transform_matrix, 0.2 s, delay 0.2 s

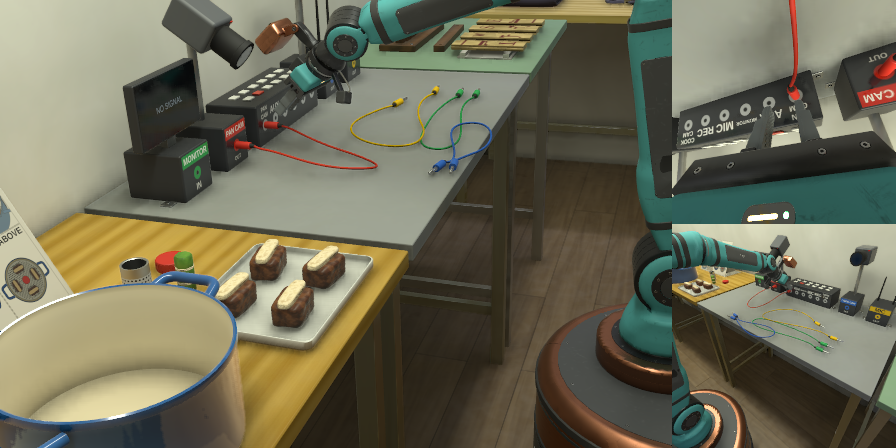R 753 356 941, 67 20 -71, -28 96 0, 30. Camera -570 1464 1439, 67 -62 -41, -70 -71 -6
matrix: -0.683 -0.280 0.674 0.753 -0.197 0.960 0.198 0.356 -0.703 0.003 -0.711 0.941; gripper: 0.030

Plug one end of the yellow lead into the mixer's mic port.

matrix: -0.711 0.070 0.700 0.748 0.053 0.998 -0.045 0.284 -0.701 0.005 -0.713 0.942
